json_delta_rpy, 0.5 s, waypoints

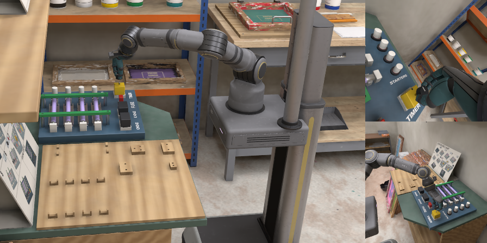R 524 -158 119, 0 0 -100, 27 -96 0, 19, tips 13 23 104, 18 55 105, 4 55 105. Base. Camera 682 1840 969, -18 -87 -46, -98 18 5

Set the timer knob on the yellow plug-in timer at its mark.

{"arm": {"position": {"x": -0.9, "y": -3.8, "z": -12.0}, "rotation": {"roll": -0.2, "pitch": 1.1, "yaw": 0.1}, "grip": 0.05, "thumb": {"thumb_x": 0.2, "thumb_y": 10.6, "thumb_z": -2.9}, "index": {"index_x": -0.4, "index_y": -5.6, "index_z": -1.6}, "middle": {"middle_x": -0.5, "middle_y": -4.7, "middle_z": -1.0}}, "base": {"forward": -0.1, "left": 0.1, "turn_left": 0.0}}
